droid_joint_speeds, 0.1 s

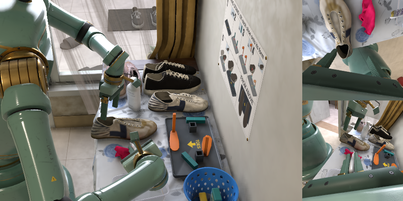R joints 21 61 -29 109 138 -67 -97, 414 -195 171, -2 90 -44, 90 21 39, 10. L joints 62 25 -73 116 101 -119 86, 380 48 133, -20 -12 -97, -57 -80 21, 91. Torso joints 121. Base. Camera 242 -994 1028, 21 74 -63, 96 -28 0

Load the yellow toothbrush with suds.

[0.12, 0.32, -0.17, -0.11, 0.27, 0.00, 0.90, 1.00, -0.02, -0.01, -0.17, -0.13, 0.11, -0.21, 1.05, 0.17, 0.004, 0.000, 0.000, 0.00]
